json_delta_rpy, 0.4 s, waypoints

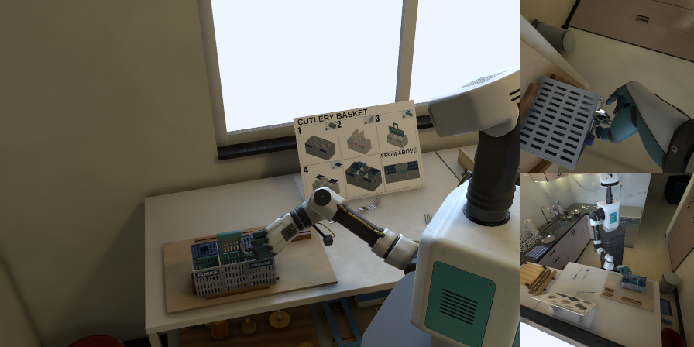R 576 -131 137, 86 24 -44, -26 97 2, 32, tips 15 14 124, 15 79 125, 6 43 74, -10 40 66, -22 39 59. Base. Camera -132 721 1129, 51 -65 -56, -82 -57 -7

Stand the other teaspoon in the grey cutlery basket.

{"arm": {"position": {"x": -82.4, "y": -69.5, "z": 33.5}, "rotation": {"roll": 4.0, "pitch": 12.4, "yaw": -16.2}, "grip": 0.35, "thumb": {"thumb_x": -0.3, "thumb_y": 0.5, "thumb_z": 0.0}, "index": {"index_x": 0.0, "index_y": -0.1, "index_z": 0.0}, "middle": {"middle_x": 0.0, "middle_y": 0.2, "middle_z": -0.6}, "ring": {"ring_x": 0.0, "ring_y": -0.1, "ring_z": 0.3}, "little": {"little_x": 0.2, "little_y": 0.0, "little_z": 0.0}}, "base": {"forward": 0.0, "left": -0.2, "turn_left": 0.0}}
